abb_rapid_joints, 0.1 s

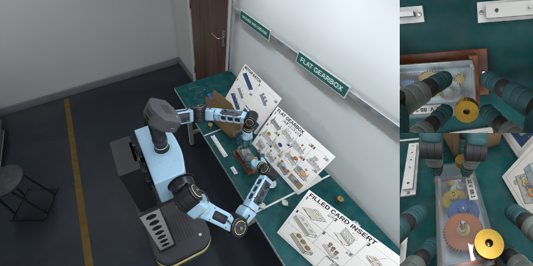R joints 35 30 -34 90 86 -69 36, 533 -52 87, 14 81 -58, 99 -17 0, 72, tips 18 -44 131, 19 44 131, -19 33 132, -19 -35 133. L joints 72 9 -64 62 68 -106 -46, 531 50 100, -13 1 -99, 9 100 0, 25, tips 19 21 131, 19 -21 131, -19 -21 131, -19 22 131. Torso joints 661. Base. Camera -24 -658 1259, 24 60 -76, 91 -42 -4
T_ROB_R: MoveAbsJ [34.9,30.3,-33.9,89.8,85.8,-68.6,36.3], vmax, fine, tool0;
T_ROB_R: g_MoveTo 71.6;
T_ROB_R: Set_thumb [18.3,-44.2,131.4];
T_ROB_R: Set_index [18.6,43.6,131.3];
T_ROB_R: Set_middle [-18.6,33.4,132.4];
T_ROB_R: Set_ring [-18.6,-34.8,132.5];
T_ROB_L: MoveAbsJ [72.0,8.6,-64.4,62.5,68.4,-106.4,-46.5], vmax, fine, tool0;
T_ROB_L: g_MoveTo 25.3;
T_ROB_L: Set_thumb [18.6,20.7,130.9];
T_ROB_L: Set_index [18.6,-20.8,130.9];
T_ROB_L: Set_middle [-18.6,-21.4,130.7];
T_ROB_L: Set_ring [-18.6,21.8,131.1];
Set_torso [660.9];
Set_base [0.0,0.0,0.0];

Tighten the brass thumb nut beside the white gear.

T_ROB_R: MoveAbsJ [34.9,30.3,-33.9,89.8,85.8,-68.5,36.3], vmax, fine, tool0;
T_ROB_R: Set_thumb [18.3,-44.3,131.4];
T_ROB_R: Set_index [18.6,43.7,131.3];
T_ROB_R: Set_middle [-18.6,20.5,130.8];
T_ROB_R: Set_ring [-18.6,-22.0,131.5];
T_ROB_L: MoveAbsJ [68.6,8.8,-59.1,64.3,66.3,-104.9,-9.7], vmax, fine, tool0;
T_ROB_L: g_MoveTo 25.7;
T_ROB_L: Set_thumb [18.6,20.5,131.1];
T_ROB_L: Set_index [18.6,-21.0,130.7];
T_ROB_L: Set_middle [-18.6,-20.8,130.6];
T_ROB_L: Set_ring [-18.6,20.8,131.1];
